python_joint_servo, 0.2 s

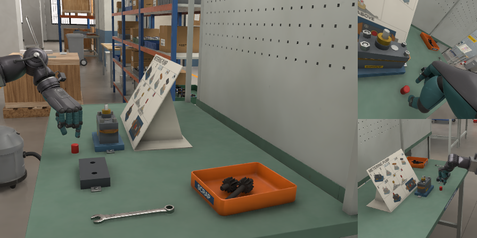R joints -36 102 29 -33 -85 63, 559 252 67, 0 0 -100, 87 -49 0, 18, tips 15 22 122, 15 73 123, 6 36 86, -8 32 78, -18 32 70. Torso joints 513. Base. Camera 848 -760 388, 3 96 -26, 100 -2 3
arm.servo_j([-0.623, 1.777, 0.029, -0.576, -1.481, 1.101])
arm.gripper.move(0.018)
arm.move_thumb(0.015, 0.022, 0.122)
arm.move_index(0.015, 0.073, 0.123)
arm.move_middle(0.006, 0.036, 0.086)
arm.move_ring(-0.008, 0.032, 0.078)
arm.move_little(-0.018, 0.032, 0.070)
torso.move(0.513)
base.move(0.000, 0.000, 0.000)

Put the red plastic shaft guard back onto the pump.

arm.servo_j([-0.623, 1.761, 0.028, -0.577, -1.467, 1.110])
arm.gripper.move(0.017)
arm.move_ring(-0.009, 0.031, 0.077)
arm.move_little(-0.018, 0.033, 0.071)
